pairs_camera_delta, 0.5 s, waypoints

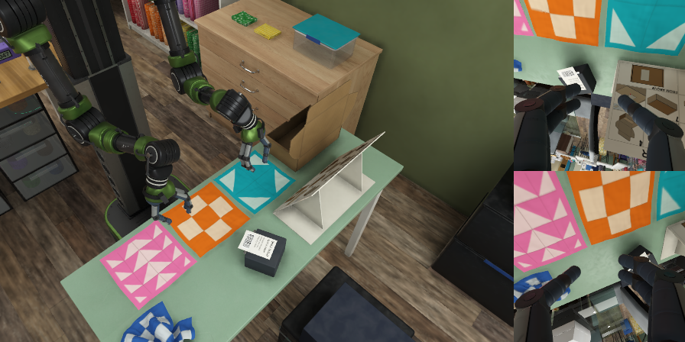R -251 136 1171, 31 65 69, 81 -56 17, 51, tips 0 -35 145, 12 34 146, -12 33 146. L 2 -27 1253, 12 88 46, 71 -40 57, 50, tips 0 34 146, 12 -33 146, -12 -33 146. Base. Camera 1204, 2 -64 -77

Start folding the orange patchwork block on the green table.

R: position x=+4 y=+42 z=+48 rotation rx=-1.0 ry=-5.4 rz=-4.5 grip=+1 thumb thumb_x=+0 thumb_y=+0 thumb_z=+1 index index_x=+0 index_y=+0 index_z=+0 middle middle_x=+0 middle_y=+0 middle_z=+0 | L: position x=-5 y=+45 z=+48 rotation rx=+1.5 ry=+4.7 rz=+4.3 grip=+1 thumb thumb_x=+0 thumb_y=+0 thumb_z=-1 index index_x=+0 index_y=+0 index_z=+0 middle middle_x=+0 middle_y=+0 middle_z=+0 | base forward=+0 left=+0 turn_left=+0.0
